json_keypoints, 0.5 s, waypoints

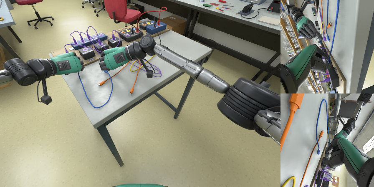R 623 150 46, 61 56 -56, -65 76 4, 13, tips 15 28 124, 15 68 126, 7 44 74, -10 40 66, -21 39 60. L 620 281 42, 81 19 -55, -25 97 -4, 1, tips 15 -35 125, 16 -56 126, 7 -44 64, -10 -41 58, -22 -41 52. Base. Head 0 40. Camera 161 1 401, 64 0 -77, 0 -100 0
{"right": {"points": [550.2, 83.2, 113.7, 634.2, 137.9, 45.6, 612.5, 163.0, 47.1], "thumb": [14.7, 27.5, 123.9], "index": [15.0, 67.6, 125.6], "middle": [6.5, 43.8, 73.8], "ring": [-9.9, 40.4, 65.8], "little": [-21.5, 38.9, 59.7]}, "left": {"points": [522.4, 258.5, 107.7, 617.3, 291.3, 41.1, 622.6, 271.2, 41.9], "thumb": [14.8, -34.6, 124.7], "index": [15.9, -56.4, 126.0], "middle": [6.7, -44.3, 64.0], "ring": [-9.7, -41.0, 57.5], "little": [-21.7, -41.1, 51.9]}, "base": [0.0, 0.0, 0.000], "head": [0.000, 0.697]}

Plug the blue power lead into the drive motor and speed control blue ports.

{"right": {"points": [546.8, 89.6, 94.7, 631.1, 144.2, 26.8, 608.8, 170.0, 28.5], "thumb": [14.6, 27.6, 123.9], "index": [14.8, 67.7, 125.5], "middle": [6.5, 43.8, 73.7], "ring": [-10.0, 39.9, 65.5], "little": [-20.6, 38.9, 58.8]}, "left": {"points": [520.7, 262.6, 107.2, 615.5, 295.6, 40.8, 620.7, 276.2, 41.5], "thumb": [16.2, -44.3, 122.1], "index": [17.1, -47.4, 123.4], "middle": [6.6, -44.5, 63.9], "ring": [-9.8, -41.2, 57.5], "little": [-21.4, -41.2, 51.6]}, "head": [0.003, 0.695]}
